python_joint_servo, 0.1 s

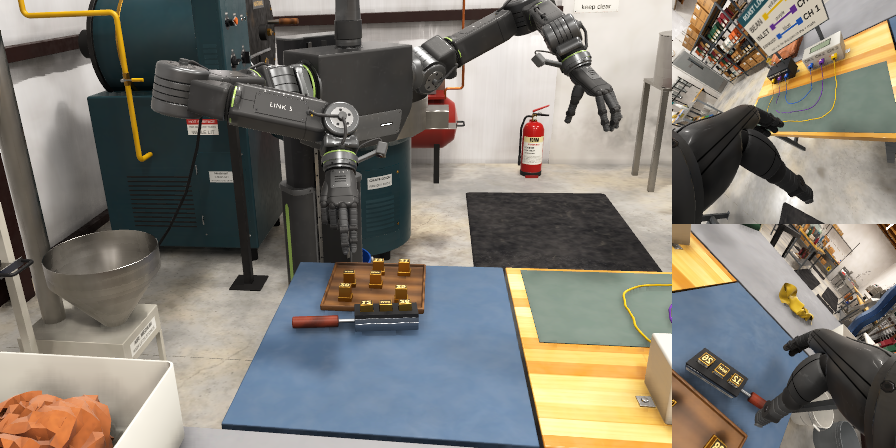R joints 117 65 -125 127 55 -80 102, 476 -294 176, 1 1 -100, 82 -57 0, 81, tips 13 -10 103, 20 89 104, 6 89 106, -9 34 55, -18 33 50. L joints -26 117 32 117 85 -55 49, 502 306 289, 0 0 -100, -100 0 0, 81, tips 13 10 103, 18 -89 104, 3 -89 105, -11 -90 102, -24 -88 86. Torso joints 712. Base. Camera 1324 -850 598, -79 49 -37, 54 84 -4
right.servo_j([2.040, 1.129, -2.180, 2.224, 0.956, -1.391, 1.785])
right.gripper.move(0.081)
right.move_thumb(0.013, -0.010, 0.103)
right.move_index(0.020, 0.089, 0.104)
right.move_middle(0.006, 0.089, 0.106)
right.move_ring(-0.009, 0.034, 0.055)
right.move_little(-0.018, 0.033, 0.050)
left.servo_j([-0.457, 2.036, 0.555, 2.041, 1.488, -0.953, 0.857])
left.gripper.move(0.081)
left.move_thumb(0.013, 0.010, 0.103)
left.move_index(0.018, -0.089, 0.104)
left.move_middle(0.003, -0.089, 0.105)
left.move_ring(-0.011, -0.090, 0.102)
left.move_little(-0.024, -0.088, 0.086)
torso.move(0.712)
base.move(0.000, 0.000, 0.000)

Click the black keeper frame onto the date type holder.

finish()
